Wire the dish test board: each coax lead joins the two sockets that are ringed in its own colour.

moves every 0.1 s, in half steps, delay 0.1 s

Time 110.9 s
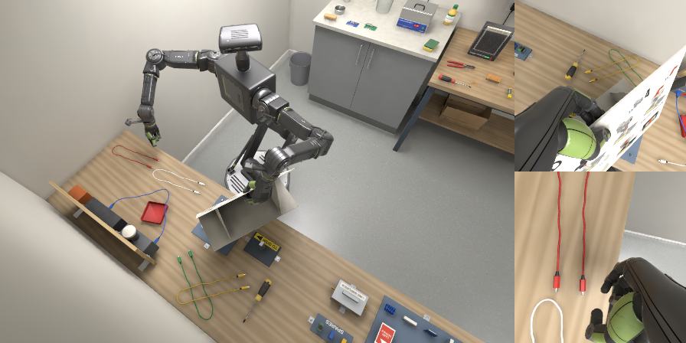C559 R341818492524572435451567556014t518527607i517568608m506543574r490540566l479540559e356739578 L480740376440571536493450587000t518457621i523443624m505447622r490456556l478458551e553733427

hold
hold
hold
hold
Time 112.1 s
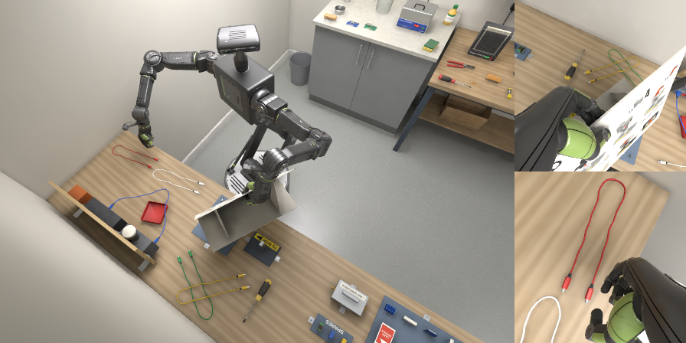C559 R336816488534580452425555537014t518527607i517568608m506543574r490540566l479540559e355738574 L479740375440571536493450586000t518457621i523443624m505447622r490456556l478458551e552733427

R472486482496428528500
R472494482493428527500
R474504485489430525500
R474512485487430525500
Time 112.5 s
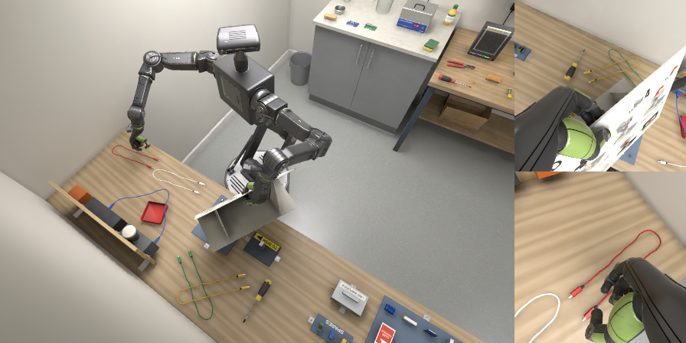C559 R330813484537588470407536491014t518527607i517568608m506543574r490540566l479540559e355738573 L479740375440571536493450586000t518457621i523443624m505447622r490456556l478458551e552733427

R475524487483434520500
R479532487482436516500
R481538488482440514500
R482544486480442512500e511586479
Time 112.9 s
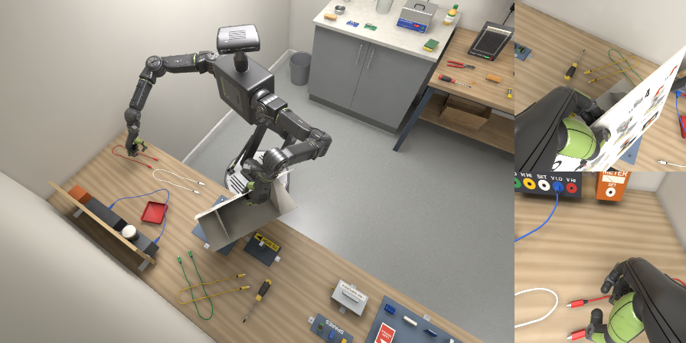C559 R324818481536591478419519444014t518527607i517568608m506543574r490540566l479540559e355747574 L479740375440571536493450586000t518457621i523443624m505447622r490456556l478458551e552733427

R481548488481446510500e518598466
R483550492481450508500
R487542494483458506500
R492524499489476505500
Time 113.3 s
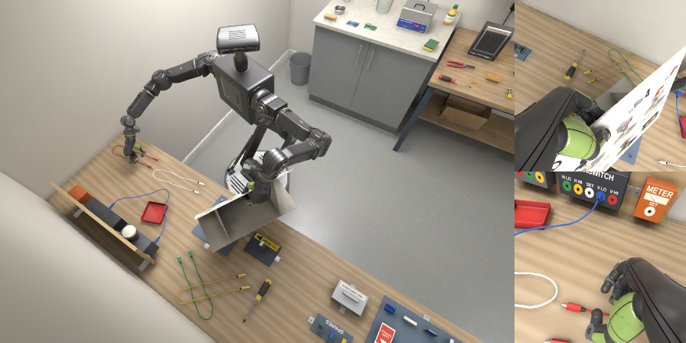C559 R320829478538591481447505415014t518527607i517568608m506543574r490540566l479540559e359766566 L479740375440571536493450586000t518457621i523443624m505447622r490456556l478458551e553733427

R498506502
hold
hold
hold
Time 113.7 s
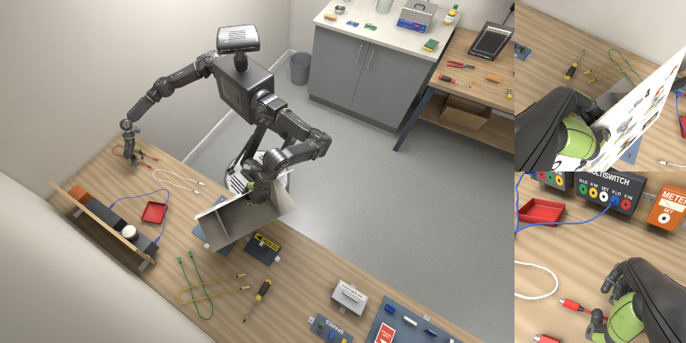C559 R319833478538590481456500410014t518527607i517568608m506543574r490540566l479540559e361770561 L479740375440571536493450586000t518457621i523443624m505447622r490456556l478458551e552734427

hold
R518512498
R535526492
R537536493500502500500 Li496520491
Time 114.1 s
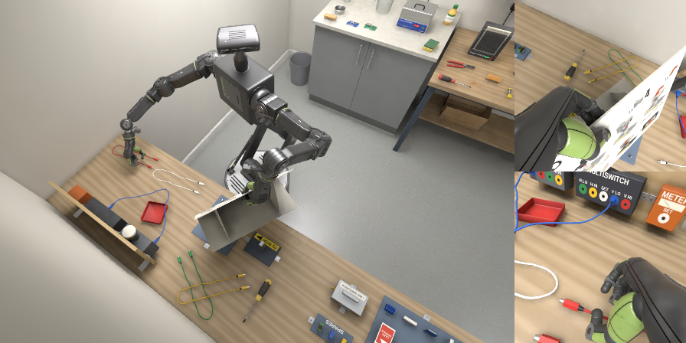C559 R320834478538591481456500410014t518527607i517568608m506543574r490540566l479540559e361770562 L479740375440571536493450586000t518457621i523443624m505447622r490456556l478458551e552733427

R529536492
R523536495
R515528496
R506516499
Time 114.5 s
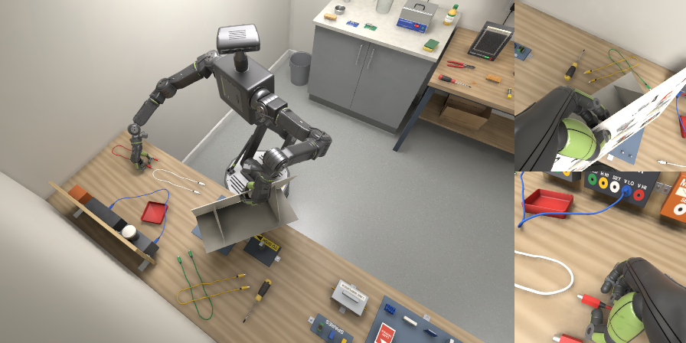C559 R327842475538591481455500411014t518527607i517568608m506543574r490540566l479540559e362774563 L479740375440571536493450586000t517459622i528446623m506447622r490456556l478458551e553733427

hold
Rt499502499i500497499
Rt500507497i502492497m500500497r500500497l500500498
Rt500512495i502487494
